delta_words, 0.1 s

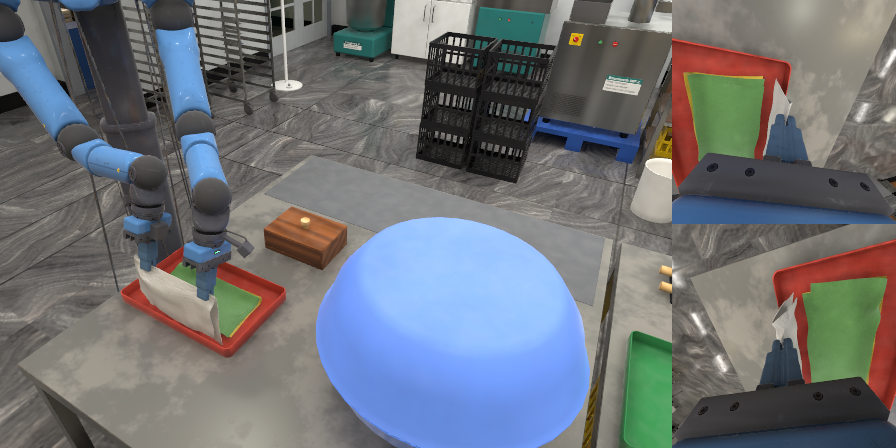R -436 703 825, -14 96 -26, 49 29 82, 3. L -280 703 731, -15 96 -25, -49 -29 -82, 2. Base. Camera 846, 0 58 82, 100 -1 0

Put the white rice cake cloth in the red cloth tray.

R right 9 down 15 away 15 tipaway 0 open 3 L right 10 down 15 away 16 tipaway 0 close 2 B500500500
